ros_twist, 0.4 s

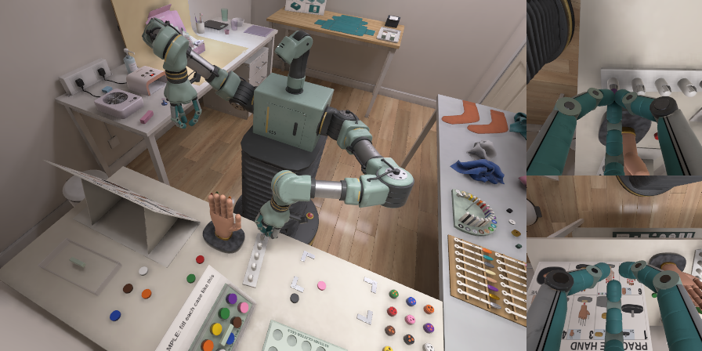R 375 -249 322, 0 0 -100, 49 87 0, 13, tips 0 -14 147, 13 7 147, -13 7 147. L 480 108 67, 8 -16 -98, 73 68 -5, 2, tips 0 9 146, 8 -4 146, -8 -4 146. Base. Camera 926 252 844, -63 -25 -73, -42 91 6

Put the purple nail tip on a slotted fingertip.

right_twist: {linear: {x: 0.000, y: 0.000, z: 0.000}, angular: {x: 0.00, y: 0.00, z: 0.00}}
right_gripper: {position: 0.014}
right_thumb: {thumb_x: 0.000, thumb_y: 0.000, thumb_z: 0.000}
right_index: {index_x: 0.000, index_y: 0.000, index_z: 0.000}
right_middle: {middle_x: 0.000, middle_y: 0.000, middle_z: 0.000}
left_twist: {linear: {x: 0.000, y: -0.003, z: -0.010}, angular: {x: 0.00, y: 0.00, z: 0.00}}
left_gripper: {position: 0.001}
left_thumb: {thumb_x: 0.000, thumb_y: 0.000, thumb_z: 0.000}
left_index: {index_x: 0.000, index_y: 0.000, index_z: 0.000}
left_middle: {middle_x: 0.000, middle_y: 0.000, middle_z: 0.000}
cmd_vel: {linear: {x: 0.000, y: 0.000}, angular: {z: 0.000}}
